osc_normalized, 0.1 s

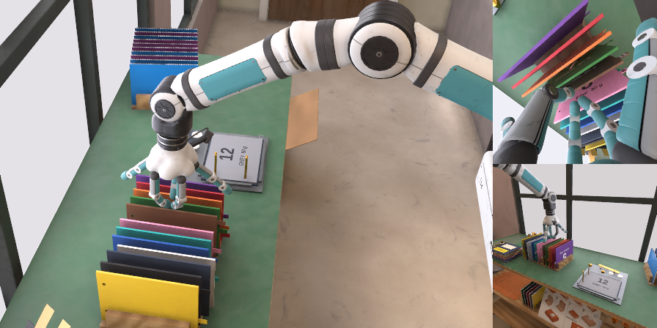R 758 -64 184, 2 -1 -100, -5 100 -1, 11, tips 0 -14 146, 113 -36 129, 8 11 146, -8 11 146, -112 -37 130. Base. Camera 462 920 1076, 11 -78 -61, -98 -19 6

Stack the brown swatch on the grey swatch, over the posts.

[0.002, 0.003, -0.004, 0.003, 0.002, -0.003, 0.85, 0.000, 0.000, 0.000, 0.000, 0.000, 0.000, 0.000, 0.000, 0.000, 0.000, 0.000, 0.000, 0.000, 0.000, 0.000, 0.000, 0.000, 0.000]
